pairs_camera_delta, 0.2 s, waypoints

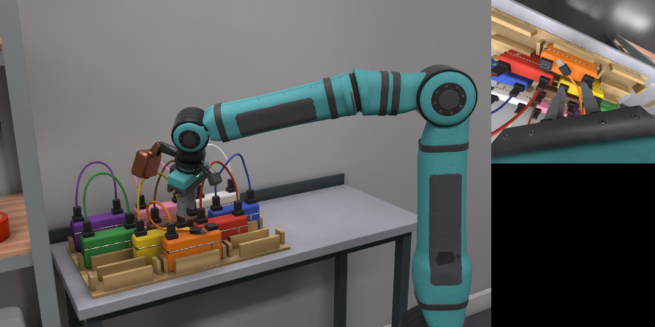R -147 111 1381, -11 84 53, -47 43 -77, 30. Base. Camera 645, -3 -96 -27

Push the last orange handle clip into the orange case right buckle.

position x=+6 y=+4 z=+20 rotation rx=-13.3 ry=-9.7 rz=-13.9 | base forward=+0 left=+0 turn_left=+0.0
